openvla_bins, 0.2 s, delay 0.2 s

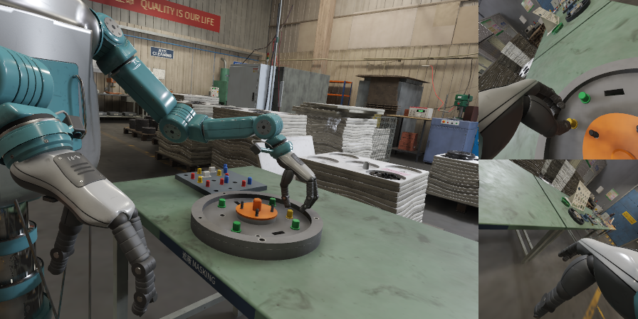R -148 126 323, -9 97 21, 94 15 -31, 96, tips 15 -12 123, 21 106 124, 4 106 125. L 149 120 808, -10 97 22, -92 -17 35, 25, tips 15 -27 124, 24 -67 125, 7 -67 125. Base. Camera 342, 9 -97 -21

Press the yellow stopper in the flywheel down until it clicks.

128 128 128 128 128 128 255 128 128 128 128 128 128 128 128 128 127 139 131 128 128 128 68 128 128 128 128 128 128 128 128 128 128 128 128
